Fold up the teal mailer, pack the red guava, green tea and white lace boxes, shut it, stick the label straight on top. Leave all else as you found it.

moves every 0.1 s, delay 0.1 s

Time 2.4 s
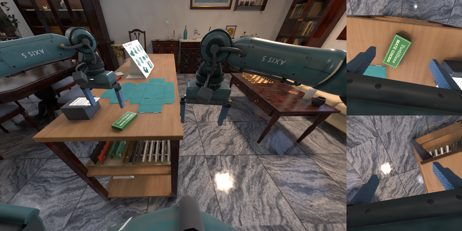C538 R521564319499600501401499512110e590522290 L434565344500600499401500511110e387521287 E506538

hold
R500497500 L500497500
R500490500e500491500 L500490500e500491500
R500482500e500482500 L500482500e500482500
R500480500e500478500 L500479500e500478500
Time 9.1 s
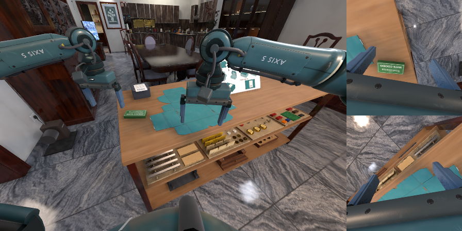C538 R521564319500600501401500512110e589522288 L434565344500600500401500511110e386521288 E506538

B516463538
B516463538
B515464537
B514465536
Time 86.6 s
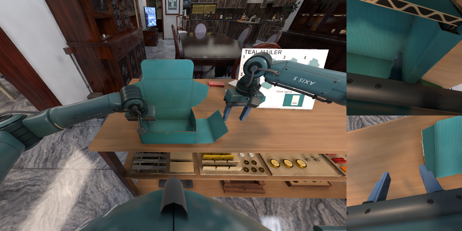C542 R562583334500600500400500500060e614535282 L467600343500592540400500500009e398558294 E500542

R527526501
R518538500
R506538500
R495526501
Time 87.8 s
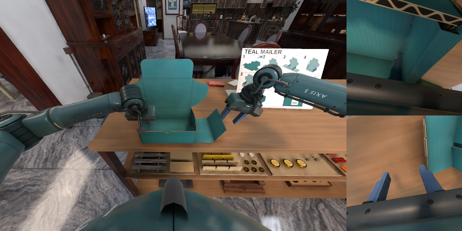C542 R555588337475596514403475500060e619541275 L467600343500592540400500500009e398558294 E500542

R470471516516505500500e492486510
R464474517516504498500e486487518
R458480515514504499500e481491523
R456489509509503503500e479495523
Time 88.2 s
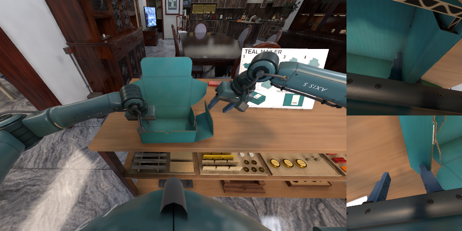C542 R542576343476590536403474500060e617537278 L467601343500592540400500499009e398559294 E500542

R457496504503501506500
R462503503500500506500
R468508502500500505500
R473511501
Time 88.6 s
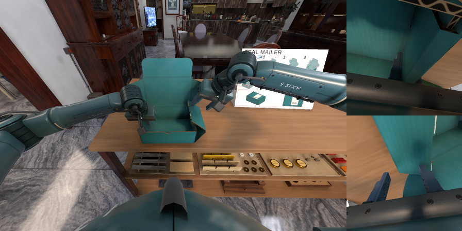C542 R525575344471586541405468501060e608536287 L467601343499592540400500499009e398558294 E500542

R477511501500500501500
R480511501
R484511501500500497500
R490514501500500491500
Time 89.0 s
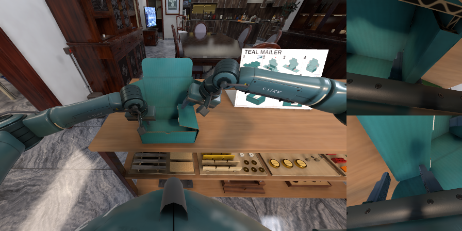C542 R516579344469586541406466501060e602538292 L467601343499592540400500499009e398558294 E500542

R495517501499500486500
R499520501499499485500
R500521501500499485500
R502521501500500488500
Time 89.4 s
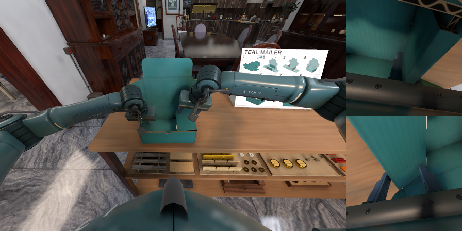C542 R514585344486590541401484500060e594537298 L467601343499592540400500499009e398558294 E500542

R502518501500500492500
R502512501499500495500
hold
hold
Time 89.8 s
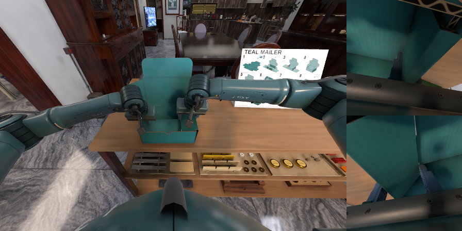C542 R514591344496591541400495501060e589538301 L467601343499592540400500499009e398558294 E500542

hold
hold
R505503501500500499460
R510505501500500498460
R513505501500500498460
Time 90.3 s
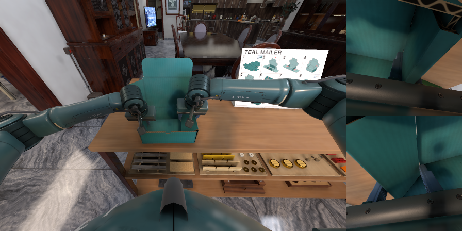C542 R515591344496591541400496500060e589538301 L467601343500592540400500499009e398558294 E500542

R512503501500500498500
R510501501500500497500
R508500502500500497460
R505499502499500498463
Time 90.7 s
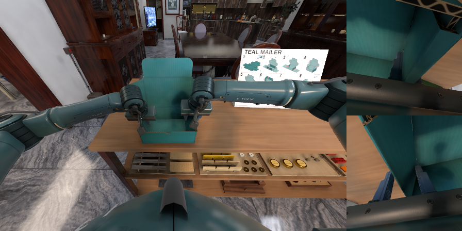C542 R519592344499591541400498500041e592538299 L467601343500592540400500500009e398558294 E500542

R505499502
hold
hold
R503499502501501499500
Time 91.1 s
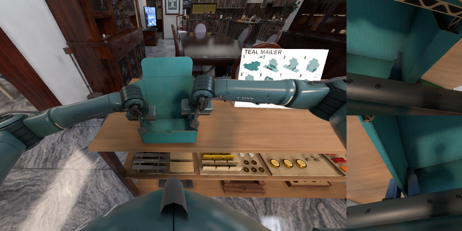C542 R520592344499592540400499500011e592537299 L468601343501592540400501500009e398559294 E500542

hold
hold
R502500502500501499497
hold
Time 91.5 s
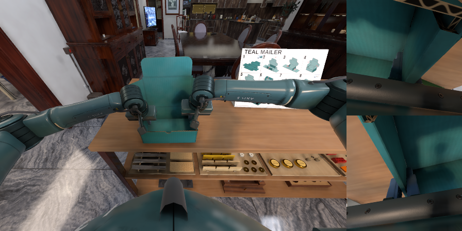C542 R520592344500591541400500500010e592537299 L468601343501592540400501500009e398559294 E500542

R502502502500500500500
R500507502
R499512502
R498517502
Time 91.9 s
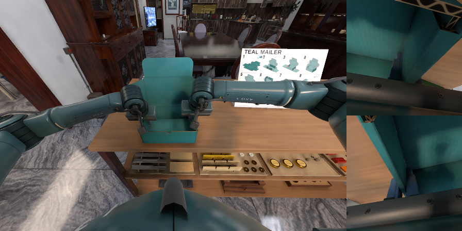C542 R520593344500591541400500500009e591538299 L468601344500592540400500500009e398559294 E500542

R498520501
R498525501
R498527500
R499525500
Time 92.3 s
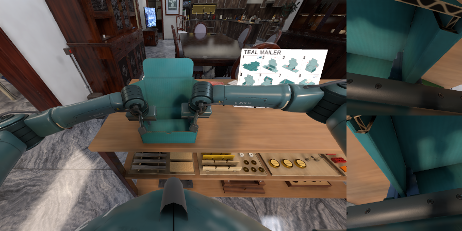C542 R520597345500591542400500500009e591539300 L468601344500592540400500500009e399559295 E500542

R499522500
R499520500
hold
hold
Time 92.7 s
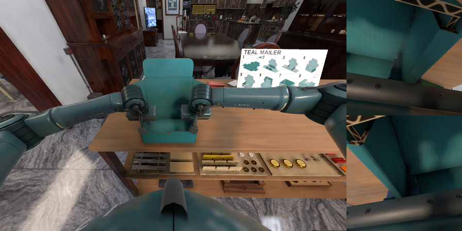C542 R520598345500591542400500500009e591541300 L468601344500592540400500500009e399559295 E500542

R499521500
R499523500
hold
hold
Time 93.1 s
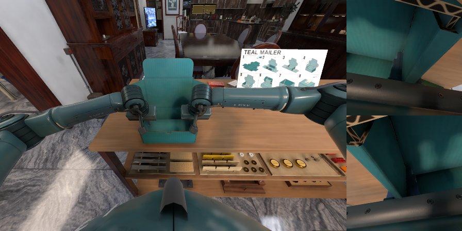C542 R520598345500591542400500500009e591541300 L468601344500592540400500500009e399559295 E500542

hold
hold
hold
R499522500
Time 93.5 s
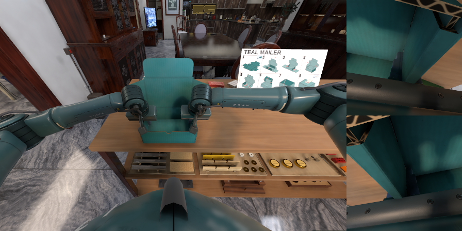C542 R520599345500591541400500500009e591541300 L468601344500592540400500500009e399559295 E500542

R499524500
hold
hold
hold
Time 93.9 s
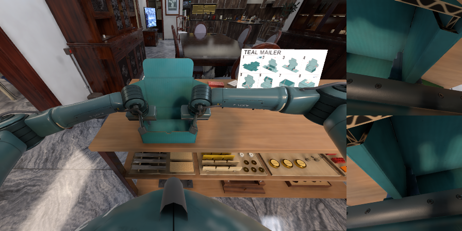C542 R520599345500591541400500501009e591541300 L468601344500592540400500500009e399559295 E500542

hold
hold
hold
R499518500 L498508502503500500521
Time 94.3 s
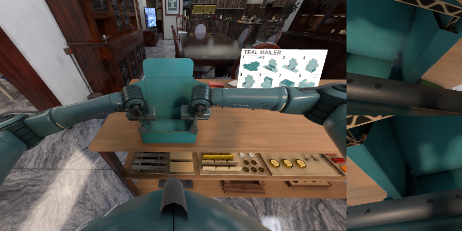C542 R520599345500591541400500501009e591541300 L468601344500592540400500500009e399559295 E500542

R499514500e498502501 L497507503505500500500
L497510504506501502500
L496513504506501504500
L495516504505501504500
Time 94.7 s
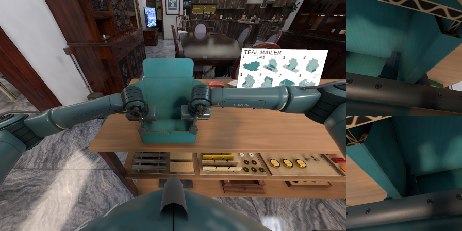C542 R520599345500591541400500500009e591540300 L467600345498590544400498500030e398559294 E500542

L495518503505501504500
L495519503504500504500
hold
hold
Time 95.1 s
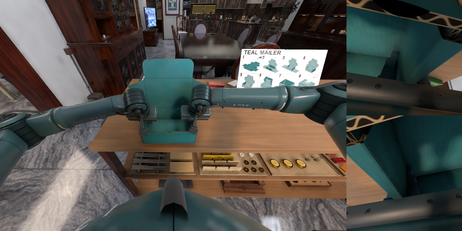C542 R520599345500591541400500500009e591540300 L467600345494588547400493500030e399558295 E500542

L500514498498500496540
L501507494494500493540
L501499493496500495540
L499488492
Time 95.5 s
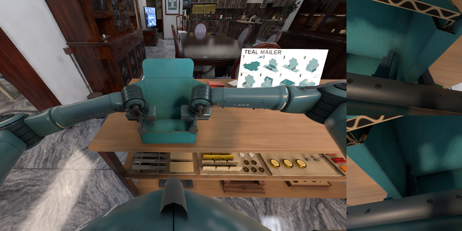C542 R520599345500591541400500500009e591540300 L467601343499592539400499500047e399558294 E500542

L499468487503500499500
L495454481502497499500
L483454480501487500500
L471463484500478500500e489471495
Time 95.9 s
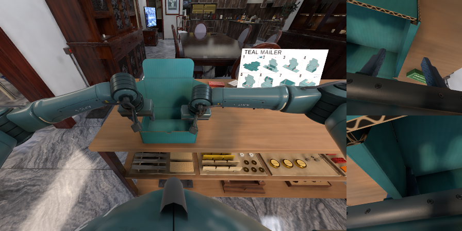C542 R520599345500591541400500500009e591540300 L465587336499591541400500496074e396553294 E500542

L463473490498472499500e483463490
Re498505502 L459480497497471498500e481462486
L457484506495471496500e484475485
L458485514493472494500e486484486
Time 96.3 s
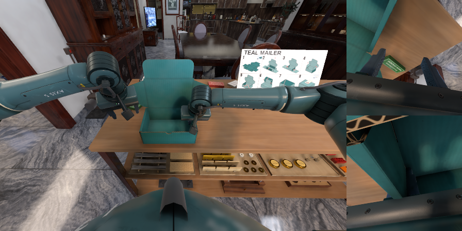C542 R520600345500591541400500500009e591540300 L450576333485592536409502458074e390541290 E500542

L458485520491473492500e488485487
L457485524491473491500
R499513501 L460488528491473491500
L468493533492475492500
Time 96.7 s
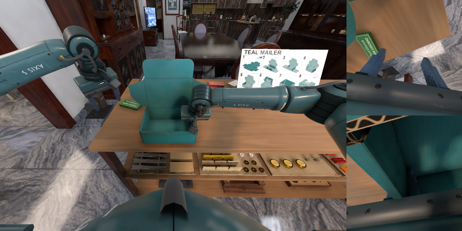C542 R520599345500591541400500500009e591540300 L432569341486597518433504426074e385534285 E500542

L490505541494481494500
L511518549496486496500
L524527552497491497500
L528529551498493498500
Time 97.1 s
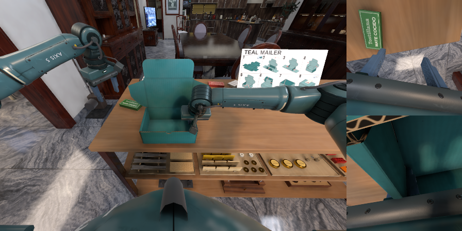C542 R520599345500591541400500500009e591540300 L430571358491599506456501410074e393534292 E500542

L528527546498495498500
L526524542499496499500
L520520533500497499500
L511512518
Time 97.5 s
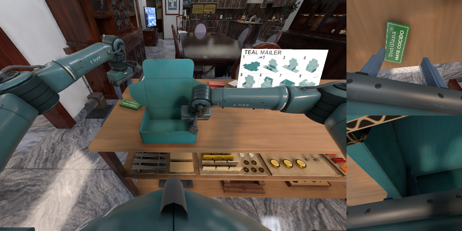C542 R520599345500591541400500500009e591540300 L440581376494600502464500407074e415536304 E500542

hold
L501502502500500501500
hold
hold
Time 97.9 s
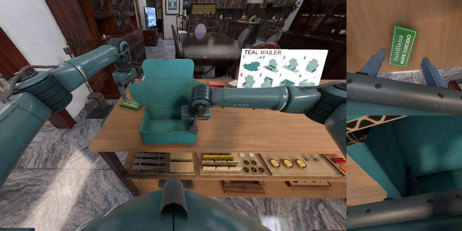C542 R520599345500591541400500500009e591540300 L441583378493600502465500406074e422537307 E500542

hold
hold
hold
L500503502
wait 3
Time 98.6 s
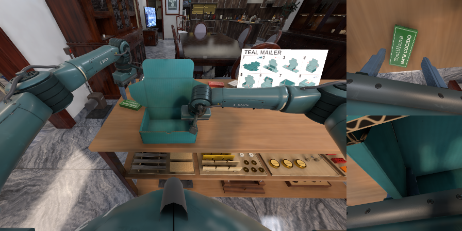C542 R520599345500591541400500500009e591540300 L441583379493600503464500407074e422537307 E500542

L495515505500500500515
L490529509
L489538509
L493536507
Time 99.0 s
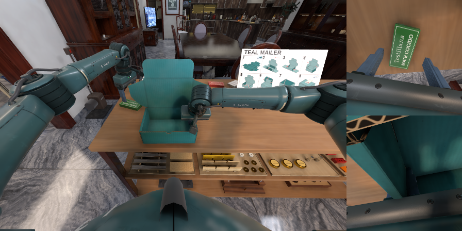C542 R520599345500591540400500500009e591540300 L439588380493600503464500407085e423539307 E500542

L496531504
L499524502
L500514501
L500506501
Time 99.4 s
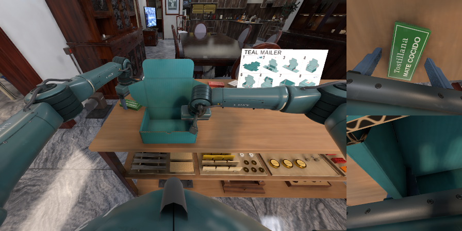C542 R520599345500591540400500500009e591540300 L438601382493600503464500407089e425545307 E500542

hold
hold
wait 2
L500501501500500499460
L500501501500500499460
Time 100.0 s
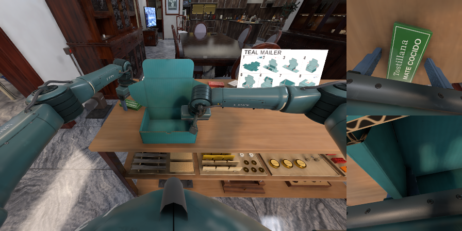C542 R520599345500591540400500500009e591540300 L438602381493600503464500407089e425546307 E500542

L500502501499500500460
hold
hold
hold
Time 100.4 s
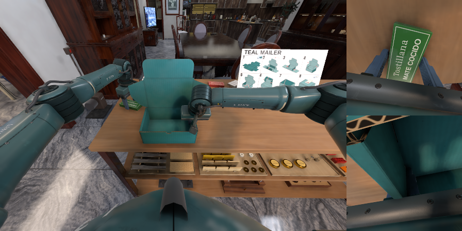C542 R520599345500591540400500500009e591540300 L438602381494600502464500407059e425546307 E500542

hold
hold
L493491499
L482472494500501500500
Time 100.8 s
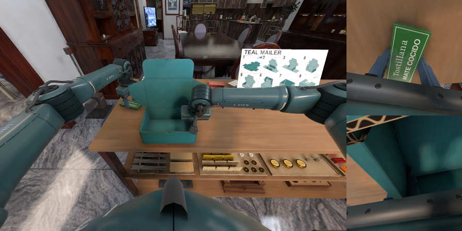C542 R520599345500591540400500500009e591540300 L438602381493600502464500407055e425546307 E500542

R499511501 L473460485500504500500
R499506501 L472463473500509499500
R499504501 L476472462499514499500
L480477453498517499500
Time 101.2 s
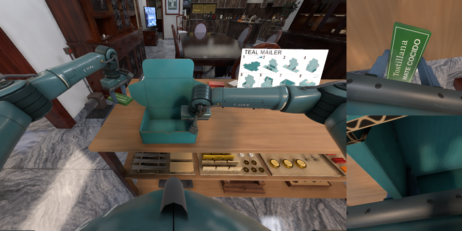C542 R520599344500592540400500500009e591540299 L427587373494600504456501410055e409540302 E500542

L489483448497519498500
L498489446497521498500
L504492444498521498500
L507493443498521499500
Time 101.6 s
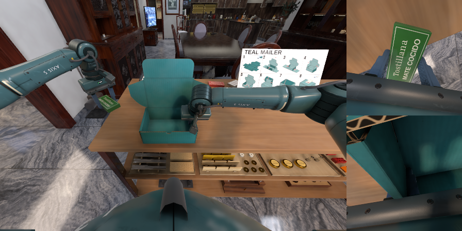C542 R520599344500592540400500500009e591540299 L424580351497600503433500426055e389539289 E500542

R494504505 L508494444497521499500
R485504513501501500500 L508495443497521498500
R478504518 L506497456497516498500
R476504520501501500500 L503499477498509499500
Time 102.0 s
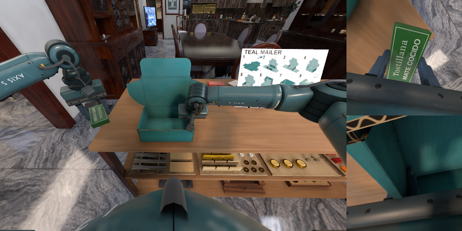C542 R516599348500592540400500501009e588540301 L426577328499600501414500448055e377539276 E500542

R476504520
R476504521501501500500
R477504519
R480504516
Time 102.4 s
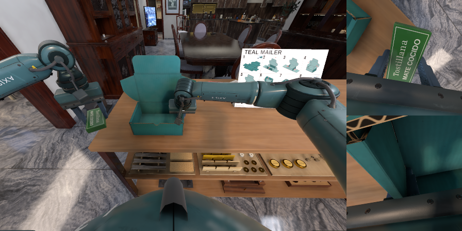C542 R507599356501592540400500502009e577541305 L427577324500600500412500452055e376540273 E500542

R485504512
hold
hold
hold
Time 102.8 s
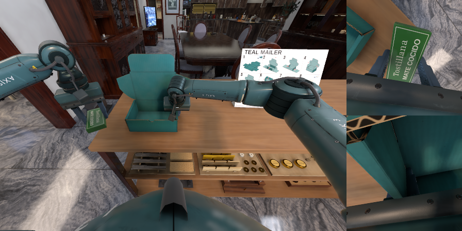C542 R503599359501592540400500502009e570541307 L427577324500600500412500452055e376540273 E500542

hold
hold
L500499500
hold
L500499500
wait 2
R499504502503500500521
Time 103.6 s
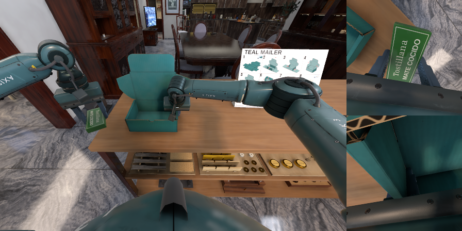C542 R503599359501592540400500502009e570541307 L427577324500600500412500452055e376540273 E500542

R499505503505500500500
R500509503506500498500
R501513503506500496500
R502516502505500494500
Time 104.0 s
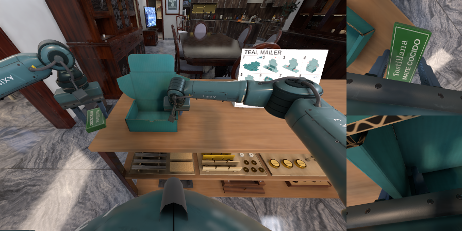C542 R503599361502589545400501502030e571541307 L427577324500600500412500452055e376540273 E500542

R502517502504500494500
R501518501
hold
hold
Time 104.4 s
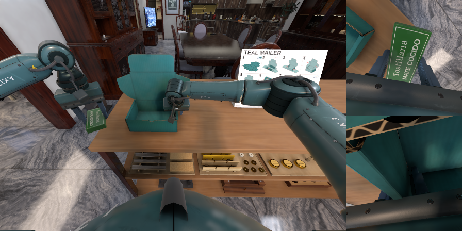C542 R503598361506588546400505502030e569540307 L427577324500600500412500452055e376540274 E500542

hold
R498510497498500502510
R496502494494501505500
R496493492496501504500
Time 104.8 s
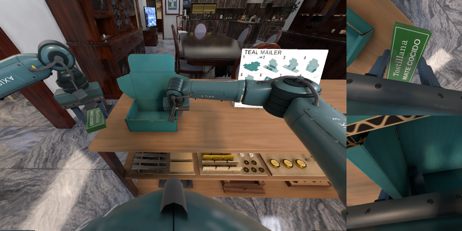C542 R503599360503591542400503502035e570540307 L427577324500600500412500452055e376540273 E500542

R498483491
R499466486502502501500
R501454482502505500500
R506453482501514500500
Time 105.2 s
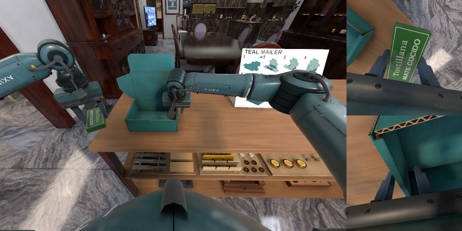C542 R502589354501592540400500504040e572537306 L427577324500600500412500452055e376539273 E500542

R511462485500523500500
R513472490500528500500
R513479492499529500500
R513482494498529501500
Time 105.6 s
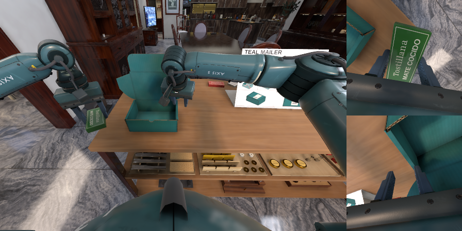C542 R507574349514591538407500536040e571528305 L427577324500600500412500452055e376539273 E500542

R514481494498529503500
R514480493497527505500e500483496
R513479493495527507500e502474493
R513476493494527509500e507474491
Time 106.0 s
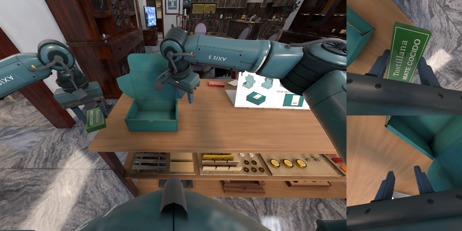C542 R512566346522594526429497570040e570523304 L427576324500600500412500452055e376539273 E500542

R512476493493525511500e511483492
R512476493493524512500e514485491
R511474493493525513500e515486491
R510474493493525513500e515490492
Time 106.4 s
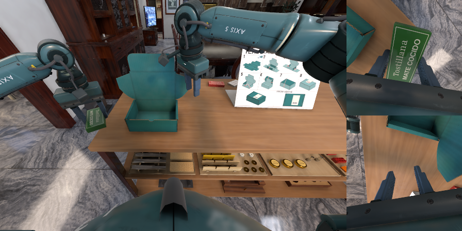C542 R517556343514599510459496591040e574514301 L427576324500600500412500452055e376539273 E500542

R510476494493523513500
R507485497495514508500
R503494499498505503500
R499500499
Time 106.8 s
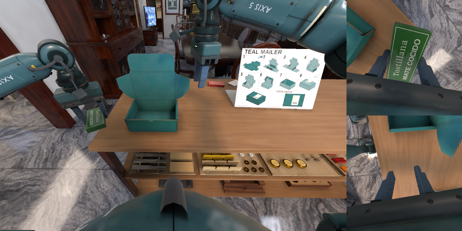C542 R521547341500600500485500599040e580511298 L427576324500600500412500452055e376539273 E500542

hold
hold
R501500500500500500500 L501500500
R502500500 L502500501 B500500502
R503500499500501500500 L503500502500501500500 B500500504
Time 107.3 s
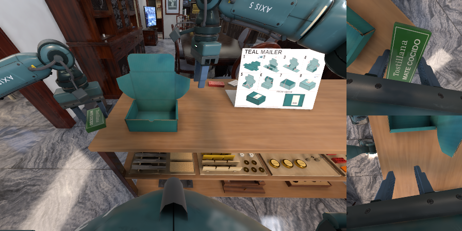C542 R521547340500600500485500599040e580511298 L427576324500600500412500452055e376539273 E500542

R504500498 L504500502 B501500506
R506500498500501500500 L505500502500501500500 B501500507
R508501498500502500500 L506500503500502500500 B501500508
R509500497500503500500 L507500504e504497506 B501500510
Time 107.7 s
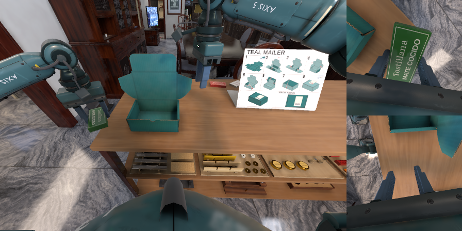C542 R522547340500600500486500599040e582511297 L429576325500600500412500453055e377539274 E500542

R509500496e506499498 L508500504500502500500e504496506 B502499512
R510500496500502500500 L509500504500503500500 B502499513
R512501495500503500500 L511500505500503500500 B502500514
R513499495500504500500 L512499505500503500500 B502500515
